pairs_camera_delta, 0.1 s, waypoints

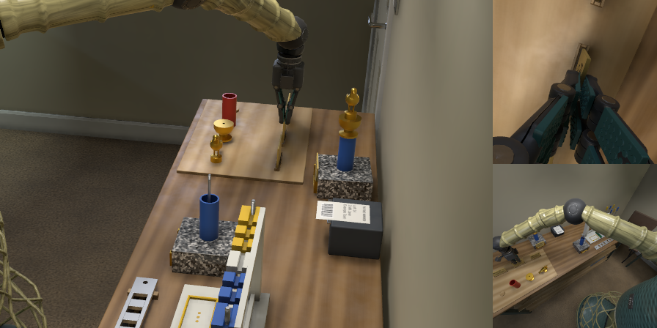R 106 -134 2090, -4 88 47, 99 9 -10, 3. Camera 940, 4 -88 -47

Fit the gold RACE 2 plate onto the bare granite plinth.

position x=-2 y=-43 z=-32 rotation rx=+0.0 ry=+0.9 rz=+0.4 grip=-3
